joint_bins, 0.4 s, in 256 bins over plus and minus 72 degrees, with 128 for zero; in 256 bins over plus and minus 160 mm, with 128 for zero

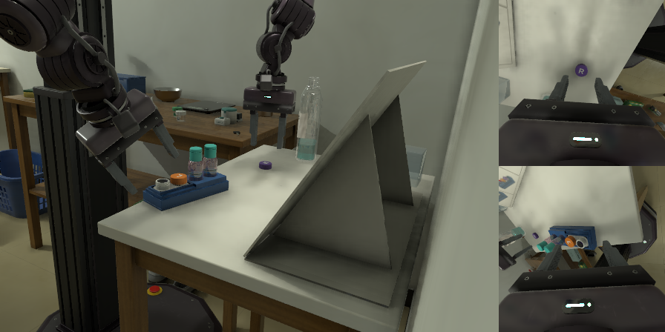R joints 22 61 -87 100 -18 -3 -58, 251 -149 77, 6 57 -82, -31 -77 -56, 80. L joints 58 40 -120 98 -40 -30 -114, 290 184 62, 0 0 -100, -96 -27 0, 51. Torso joints 931. Base. Camera 691 -599 289, -47 83 -31, 86 51 5

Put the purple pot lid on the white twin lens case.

131 129 119 115 139 156 67 184 128 128 128 128 128 128 128 118 128 128 128 128
